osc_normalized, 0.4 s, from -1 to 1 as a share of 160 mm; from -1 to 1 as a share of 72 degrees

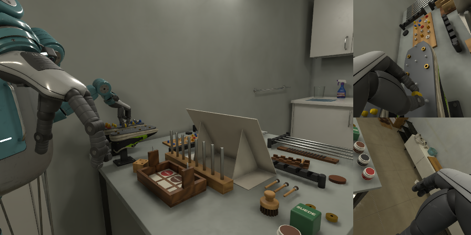R 410 -4 326, 0 0 -100, 100 0 0, 96, tips 15 -12 123, 21 106 124, 4 106 125. L 25 622 206, 0 0 -100, -14 -99 0, 1, tips 15 -36 124, 16 -59 125, 6 -45 63. Base. Camera 654 -193 416, -38 91 -18, 92 38 -4

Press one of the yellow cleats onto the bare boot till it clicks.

[0.000, 0.000, 0.000, 0.000, 0.000, 0.000, -1.00, 0.000, 0.000, 0.000, 0.000, 0.000, 0.000, 0.000, 0.000, 0.000, 0.013, -0.018, -0.064, 0.044, -0.001, 0.000, 1.00, 0.000, 0.000, 0.000, 0.000, 0.000, 0.000, 0.000, 0.000, 0.000, 0.000, 0.000, 0.000]
